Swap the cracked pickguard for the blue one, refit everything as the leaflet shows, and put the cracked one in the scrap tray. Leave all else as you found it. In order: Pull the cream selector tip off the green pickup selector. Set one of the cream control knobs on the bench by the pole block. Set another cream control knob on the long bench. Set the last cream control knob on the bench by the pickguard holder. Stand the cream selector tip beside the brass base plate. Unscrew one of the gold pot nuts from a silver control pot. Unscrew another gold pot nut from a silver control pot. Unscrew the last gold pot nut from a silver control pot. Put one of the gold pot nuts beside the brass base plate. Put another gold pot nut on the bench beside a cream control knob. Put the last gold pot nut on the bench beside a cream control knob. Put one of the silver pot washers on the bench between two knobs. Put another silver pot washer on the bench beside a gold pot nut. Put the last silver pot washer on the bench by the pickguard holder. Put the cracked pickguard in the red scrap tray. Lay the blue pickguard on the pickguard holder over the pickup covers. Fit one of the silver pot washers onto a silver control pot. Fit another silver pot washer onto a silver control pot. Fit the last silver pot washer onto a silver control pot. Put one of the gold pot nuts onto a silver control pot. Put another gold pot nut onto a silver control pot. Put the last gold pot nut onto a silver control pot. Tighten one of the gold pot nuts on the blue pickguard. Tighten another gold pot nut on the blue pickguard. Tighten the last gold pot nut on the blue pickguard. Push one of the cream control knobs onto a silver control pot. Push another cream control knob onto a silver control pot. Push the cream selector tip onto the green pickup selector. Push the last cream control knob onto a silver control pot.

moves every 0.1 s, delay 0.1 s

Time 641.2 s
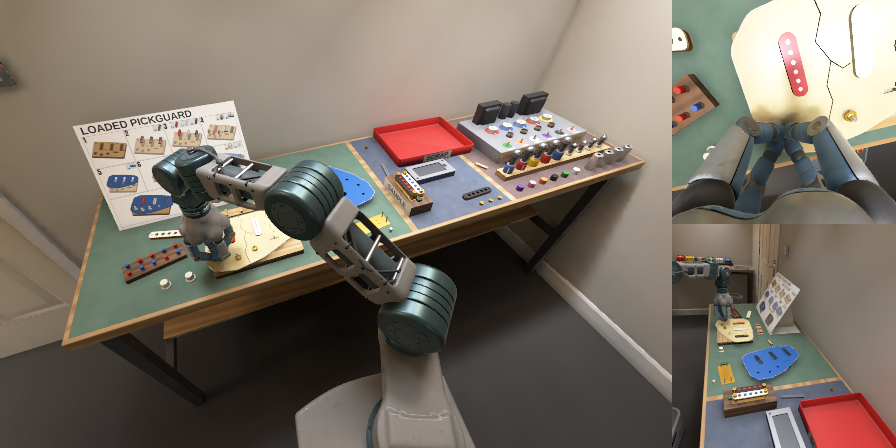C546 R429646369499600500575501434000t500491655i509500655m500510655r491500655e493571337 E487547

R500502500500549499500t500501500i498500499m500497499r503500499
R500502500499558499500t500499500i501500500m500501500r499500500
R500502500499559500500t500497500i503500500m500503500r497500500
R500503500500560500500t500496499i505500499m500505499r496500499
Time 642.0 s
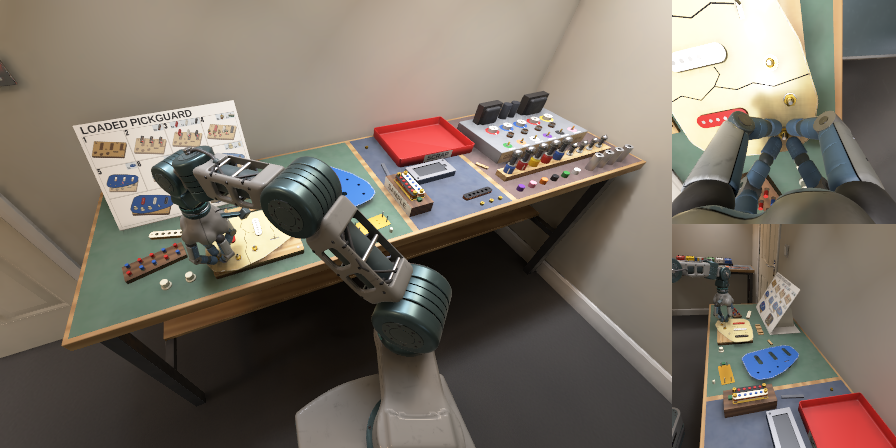C546 R429647369500600500426500433020t500480657i519500657m500519657r481500657e492569336 E487547

R500500500499558500500r499500501
R500500500500558500500e499500500
R500500500500559500500
R500500500500559500500
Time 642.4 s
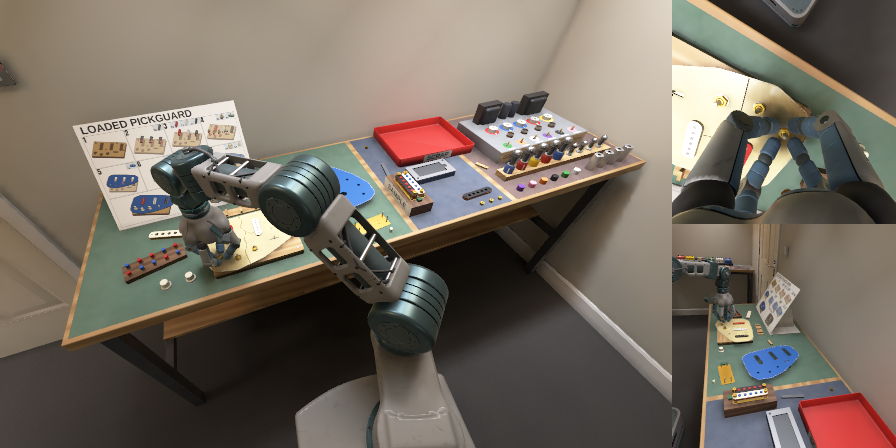C546 R429647369500600500401500514021t500480657i520500657m500520657r480500658e492568336 E487547

R500500501500559500500
R500500500500559500500
R500500500500558501500
R500500500500558501500
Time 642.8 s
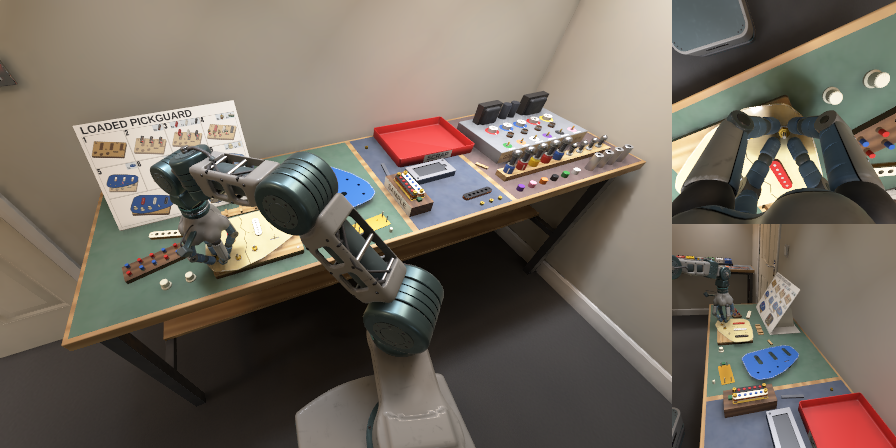C546 R429647369500600500448500586021t500480657i520500657m500520657r480500658e491566335 E487547

R500500500500559500500e499500500
R500500500500559500500
R501500500500558500500
R500500500500558500500
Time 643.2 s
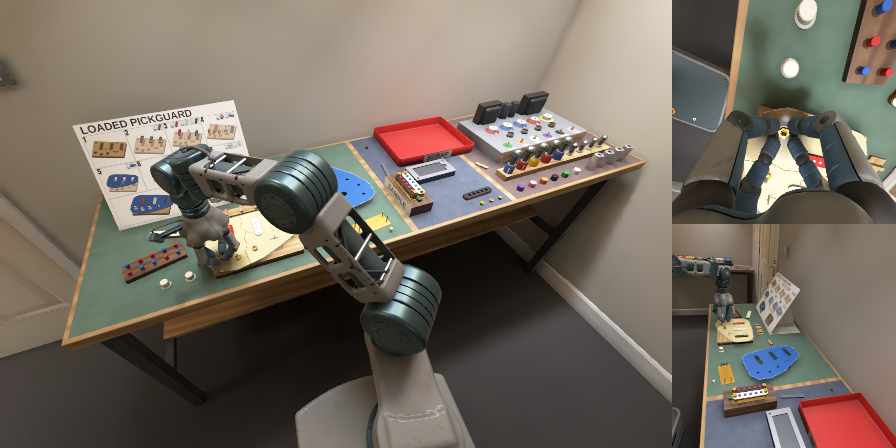C546 R429647369500600500533500594021t500480657i520500657m500520657r480500658e491565335 E487547

R500501500500559500500
R500500500500559501500
R500500500500558501500e501499500
R500502500500559500500
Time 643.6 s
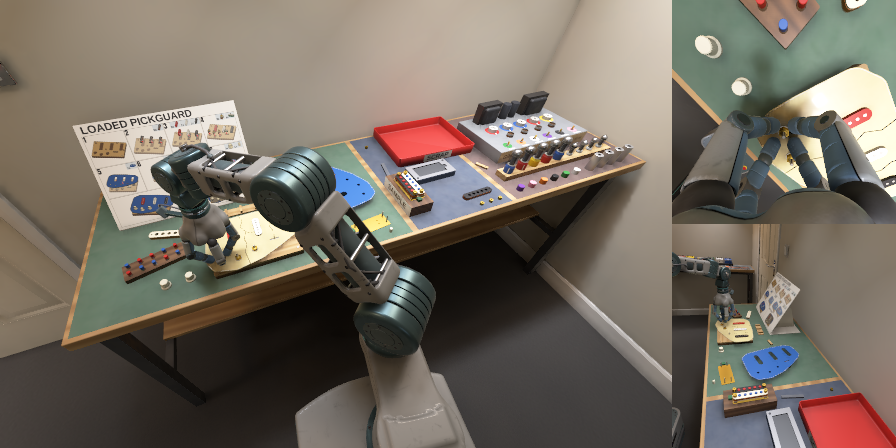C546 R429647369500600500590500544021t500480657i520500657m500520657r480500658e490564334 E487547

R500504500500555500500
R500504500500534500500
R500504500500512500500
Ri500500501m500501501
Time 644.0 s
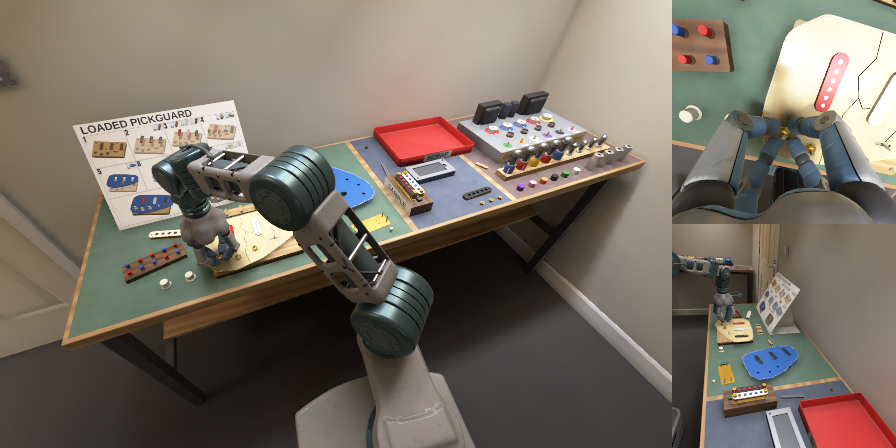C546 R429647369499600500598501482020t500480657i520500657m500519657r481500657e490563334 E487547

Rt500500501
Rt500504501i496500501m500497501r503500501
Rm500496500r504500500
Rt500505500i495500500m500495500r505500500
R501504500t500506500i495500500m500495500r505500500
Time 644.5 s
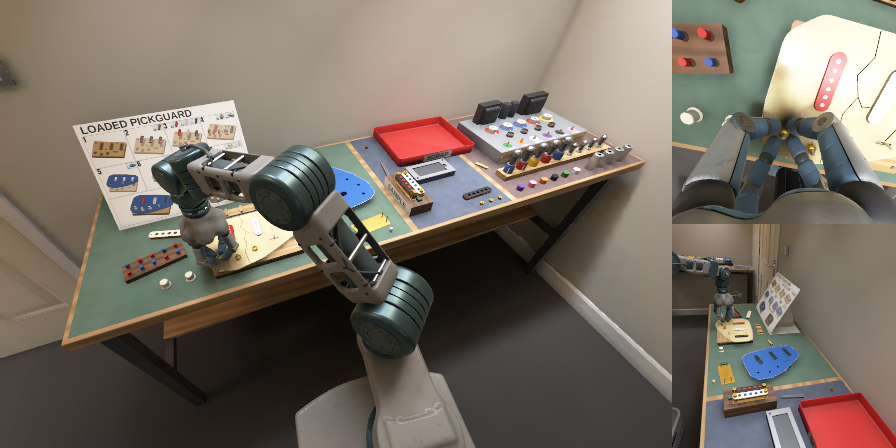C546 R429647369499600500598501482014t500483658i517500658m500517657r484500657e490563334 E487547

Rt500506500i495500500m500501500r505500500
Rt500500499i495500500m500501500r499500500
Rt500503498i496500498m500495498r504500498
Rt500506496i492500495m500489495r508500495
R501505499500495499500i494500496m500491496r510500495
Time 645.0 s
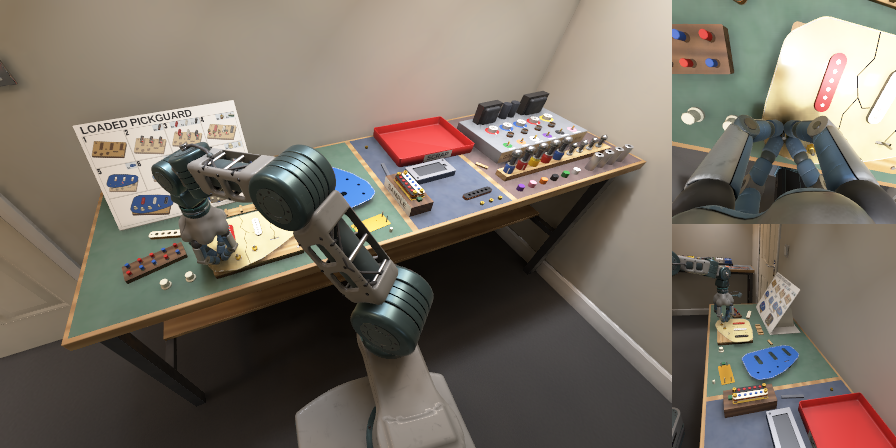C546 R429647369499600500598501482010t500486657i513500658m500515657r485500658e490563334 E487547

R501504499500475499500i493500496
R501504500500453499500t500505498
R501504500500443499500
R501504500500440499500m500493497r507500497e502507503
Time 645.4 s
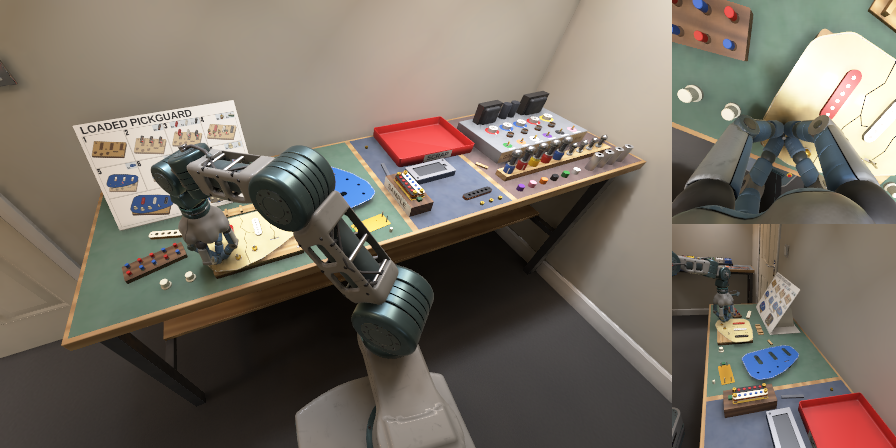C546 R429647369500600501599500517008t500487657i512500657m500514657r486500657e490563334 E487547

R501504500499440499500
R502504500499440500500
R501504500500440500500
R501504500500440499500
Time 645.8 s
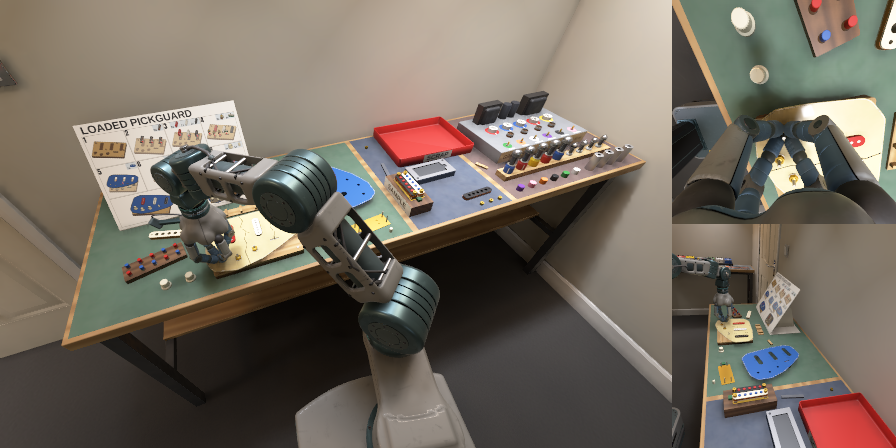C546 R429647369499600500540500592008t500487657i512500657m500514657r486500657e491565335 E487547

R501504501500440499500
R501504501500440499500
R501504501500440500500i494499497r508499496
R501504501500440500500e502507503
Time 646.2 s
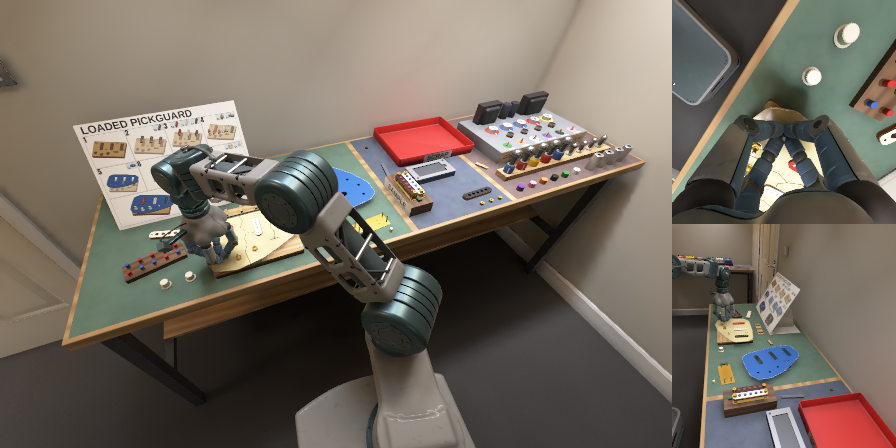C546 R429647369500600500454500589008t500487657i512500657m500514657r486500657e491566335 E487547

R501504501500440499500
R501504501500440499500
R500504501500440499500
R500504501500440500500
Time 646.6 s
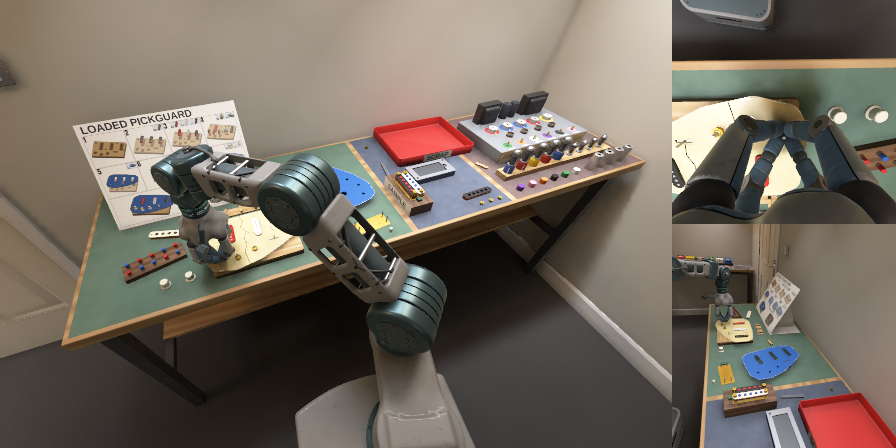C546 R429647369500600500402500521008t500487657i512500657m500514657r487500657e492568336 E487547

R500505501500440500500
R500504500500440500500i493499497m499493497r507499497
R500504500500440499500i493499497m499493497r507499497e502506500
R500505500500440499500i493499497m499493497r507499497e500507501
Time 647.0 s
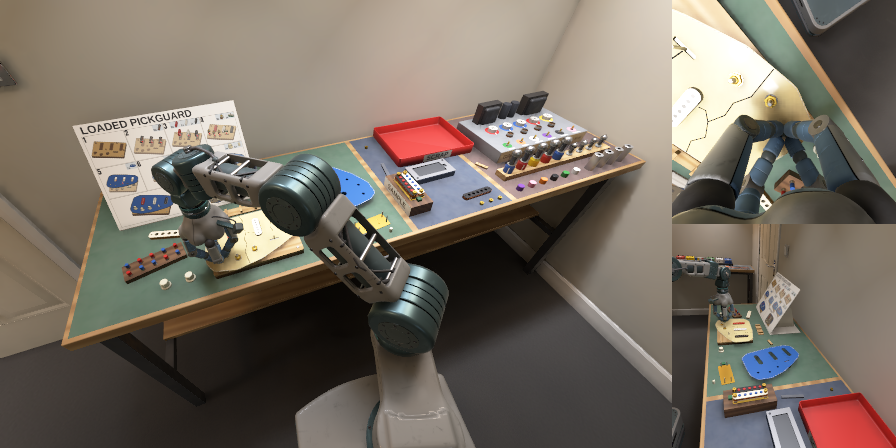C546 R429646369500600500421500438008t500487657i512500657m500514657r487500657e492569336 E487547

R500505500500440500500i494499497m499493497r507499497e499505502
R500505500500440500500i494499497m499493497r507499497e501504501
R500505500500440500500i494499497m499493497r507499497
R500505500500440499500i494498497m499493497r507498497
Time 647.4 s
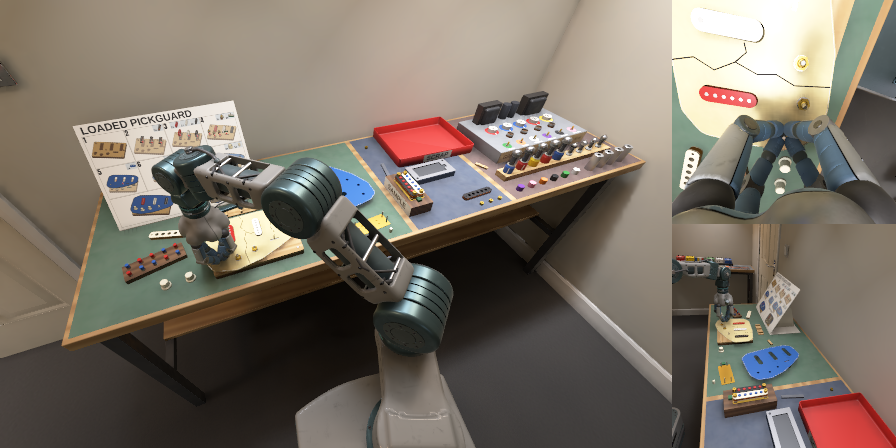C546 R429647369499600500498500400008t500487657i512500657m500514657r487500657e492570336 E487547

R500505500500440499500i494498497m499493497r507498497
R500505499500444500500i494498497m499493497r507498497
R501505499500464500500i494498497m499493497r507498497
Ri494498497m499493497r507498497
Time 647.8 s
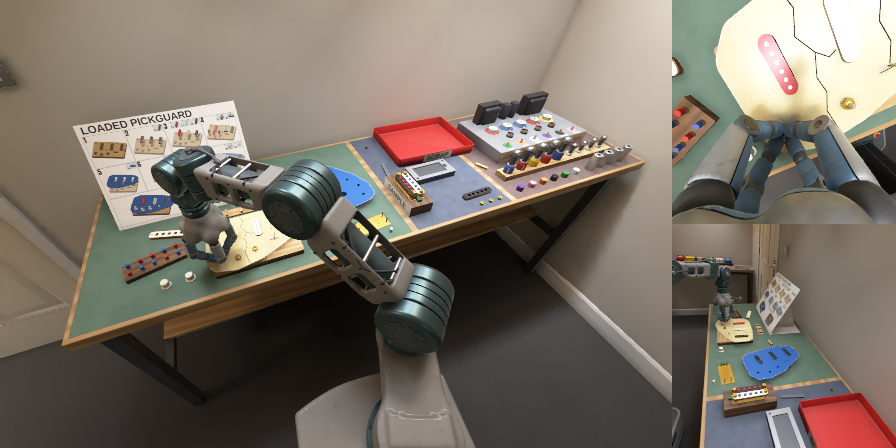C546 R429647369499600500571501430008t500487657i512500657m500514657r487500657e493571336 E487547

Ri494498497m499493497r507498497
Ri494498497m499493497r507498497
R501505499500503499500t500504499i495499498m499495498r505499498
R501503500500523499500t500501499i498500499m500498499r502500499
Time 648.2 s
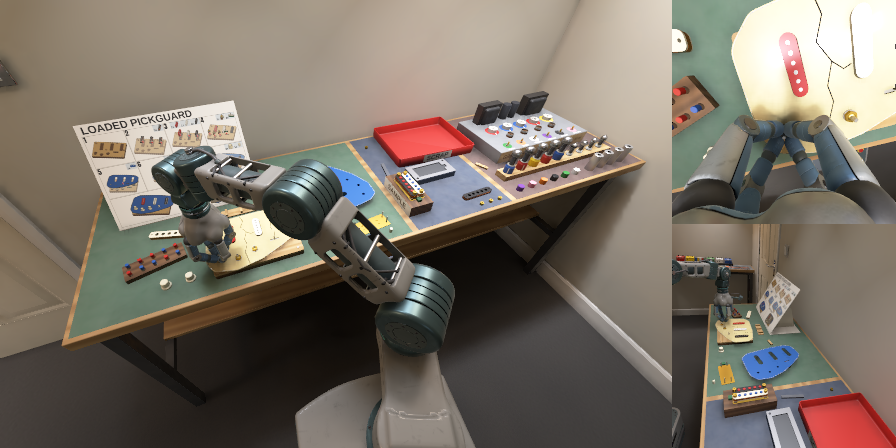C546 R429647369499600500574501433008t500487657i512500657m500514657r487500657e493570336 E487547

R501501500499546500500t500499500i501500500m500501500r499500500
R500501499499557500500t500497500i503500500m500503500r497500500e500501501
R500501500500559500500t500495500i505500500m500505500r495500500
R500501500500558499500t500494500i507500500m500506500r494500500
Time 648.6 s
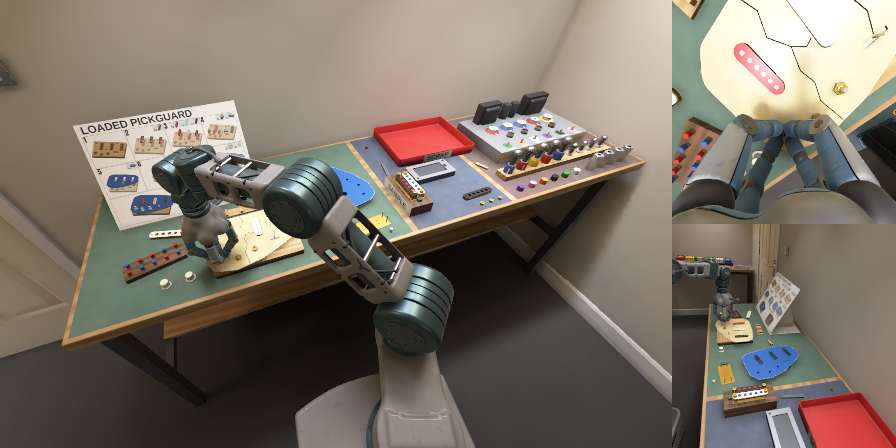C546 R429647369500600500516500401013t500485658i515500657m500516657r485500657e493570336 E487547

R500500500500559500500t500496500i506500500m500503500r495500500
R501500500500559500500i503500500r498500500
R500499500500559500500
R500500500499559500500e501500501
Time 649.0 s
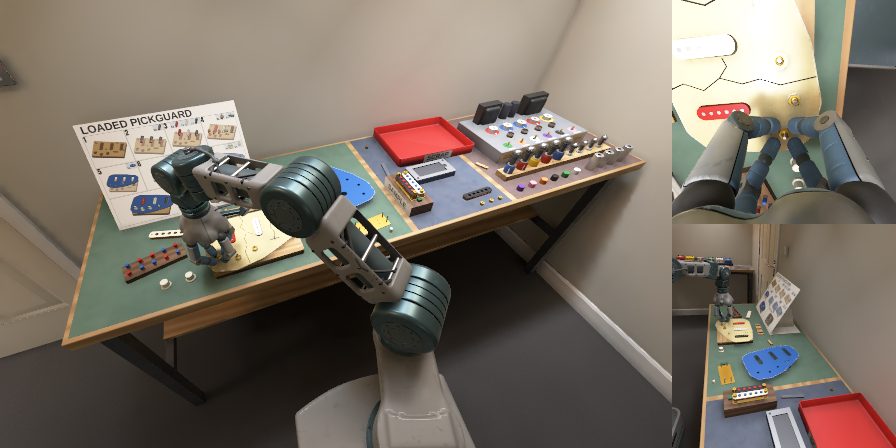C546 R429647369500600500434500425021t500480658i520500657m500520657r480500657e492568336 E487547

R500500500500558500500
R501500500500558500500
R499500499500559500500
R500500500500559500500
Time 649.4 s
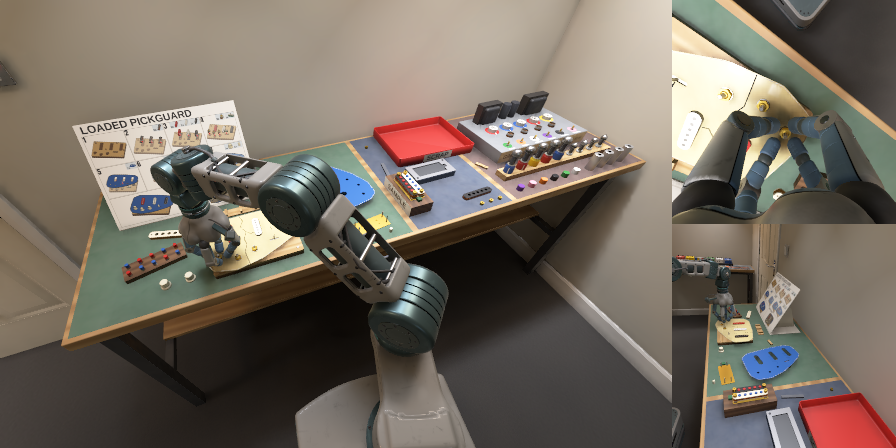C546 R429647369500600500400500504021t500480658i520500657m500520657r480500657e492567335 E487547

R500500500500559500500
R500500500500559500500e500500500
R500500500500559501500
R501500501500559501500
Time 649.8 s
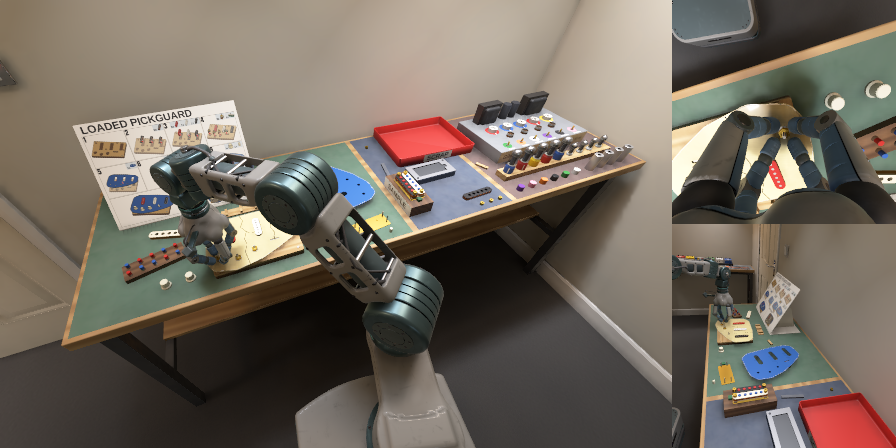C546 R429646369500600500440500580021t500480658i520500657m500520657r480500657e492567335 E487547

R500500500500558500500
R500500500500558500500
R500500500500559500500
R501500500500559500500e499501501
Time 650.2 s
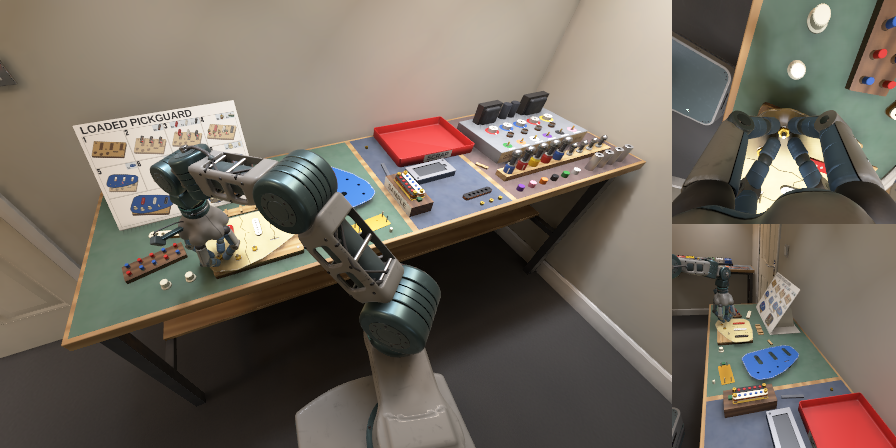C546 R429647369500600500524500597021t500480658i520500657m500520657r480500657e491565335 E487547

R500500500500559500500
R501500500500559501500
R500500499500558501500
R500501500500559500500
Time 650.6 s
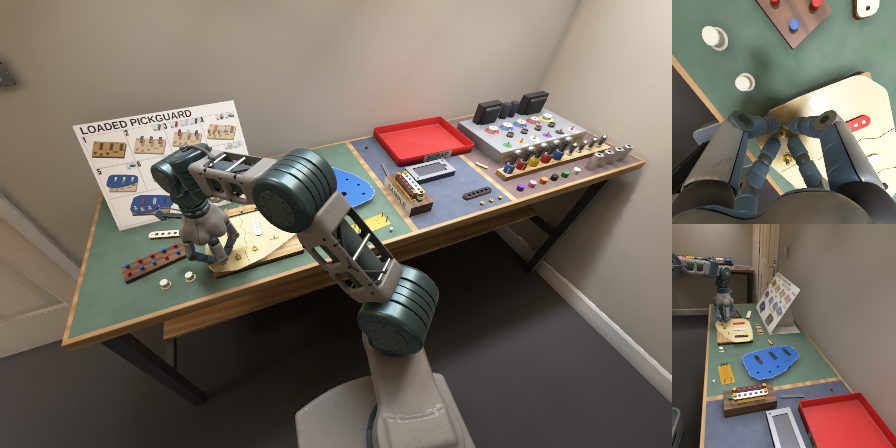C546 R429647369500600500590500543021t500480658i520500657m500520657r480500657e491564335 E487547

R500504500500555500500
R500503500500534500500
R501503500500512500500
hold
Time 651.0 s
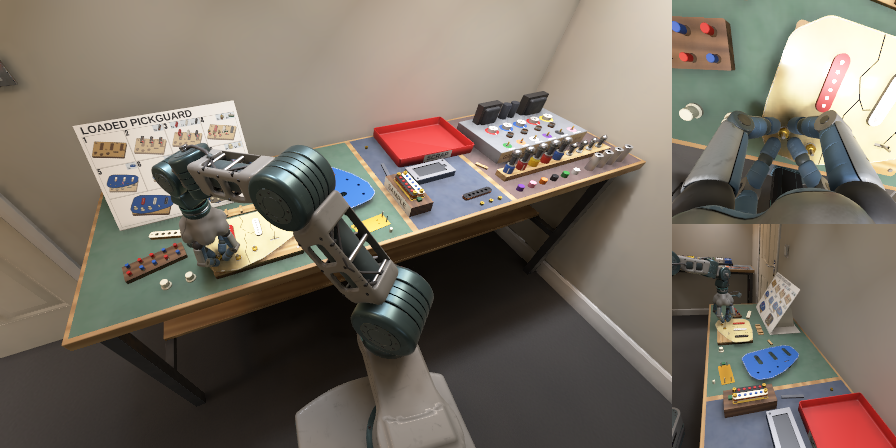C546 R429647369499600500598501481020t500480657i520500657m500519657r480500657e490563334 E487547

hold
Rt500504501i496500501m500496501r504500501
Rt500504500
Rt500505500i495500500m500496500r505500500
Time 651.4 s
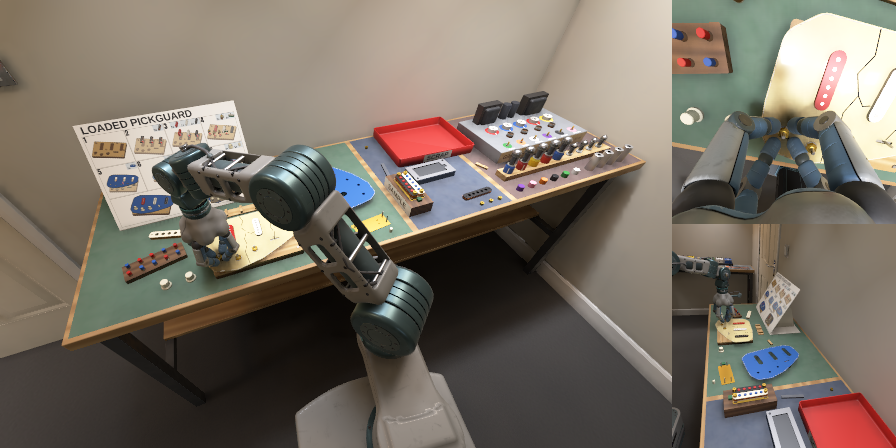C546 R429647369499600500598501481015t500483658i518500658m500517658r482500658e490563334 E487547

Rt500506500i494500500m500495500r506500500
R500504501500500499500t500501500i494500500m500494500r506500500
Ri499500499m500499499r507500499
R501504501i500500499m500500499r508500499
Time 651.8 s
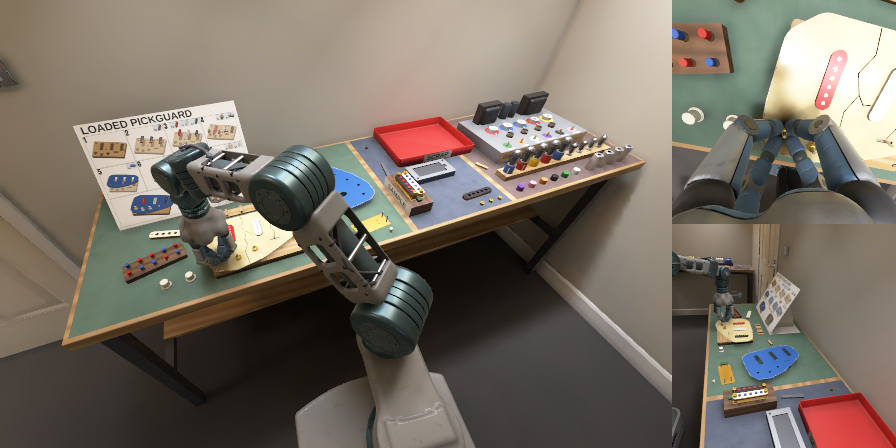C546 R429647369500600500598500480011t500484658i515500659m500515659r486500659e490563334 E487547

Rt500504498i496500498m500496498r504500498
Rt500507497i489500496m500490496r507500496
Rt500507497i487500495m500488496r508500496
R501504501500495500500r508500496
R501504501500475500500i490500496m500490496
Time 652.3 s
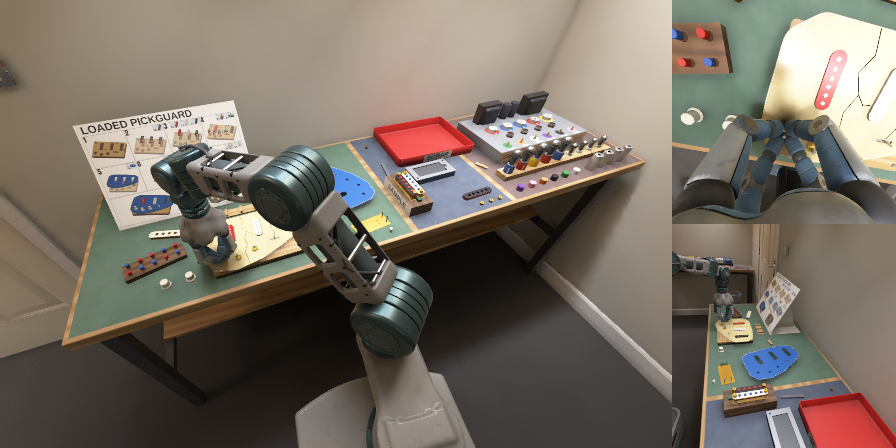C546 R429647369500600500598500483009t500486657i514500658m500514658r487500658e490563334 E487547

R501504501500453500500i490500495r509500495
R500504501500442499500
R500504501500440499500e501508503
R500504500500440500500
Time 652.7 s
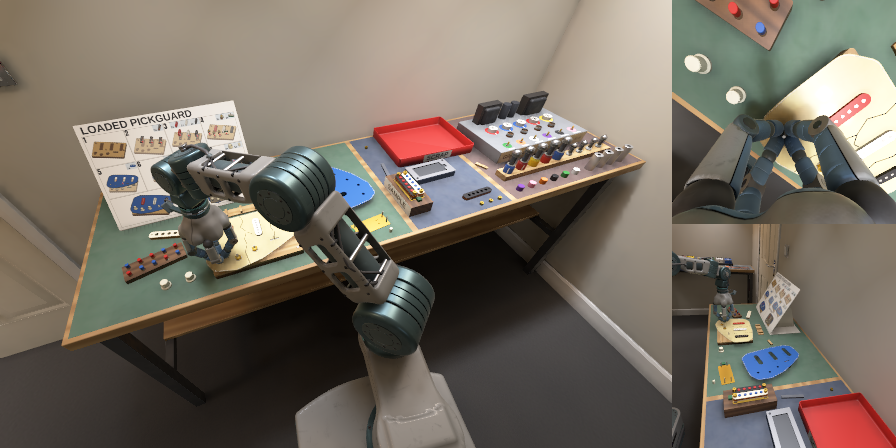C546 R429646369500600500583500556008t500486657i513500658m500514658r487500658e490564335 E487547

R501505500500440500500
R500505500500440499500
R500505500500440499500m501491495r507500497
R500505500499439499500
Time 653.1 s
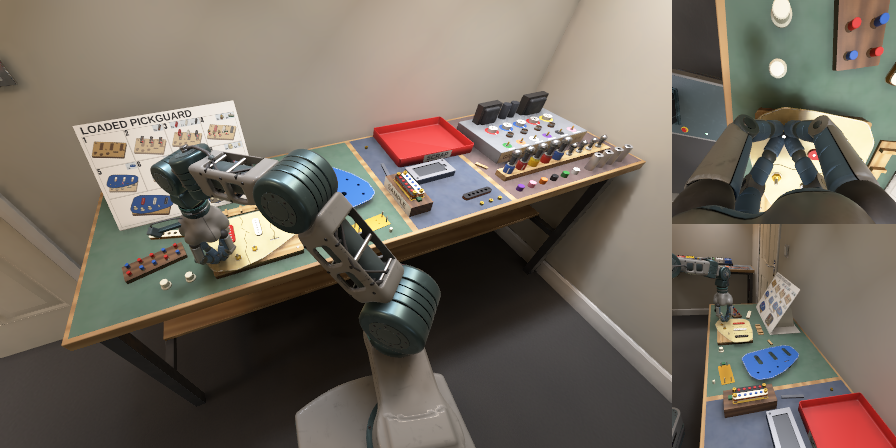C546 R429646369500600501510499600008t500486657i513500658m500513658r488500657e491565335 E487547

R501505500499439499500
R501505500500440500500e501506503
R501505500500440500500e502508503
R501505500500440499500
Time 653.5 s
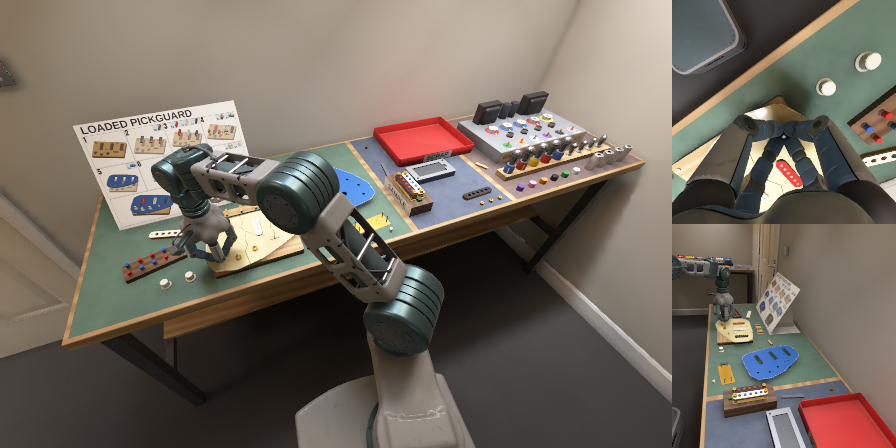C546 R429646369499600500429499570008t500486657i513500658m500513658r488500657e492567336 E487547

R501505500500440499500
R501505500500440499500
R501505500500440499500
R501505500500440499500
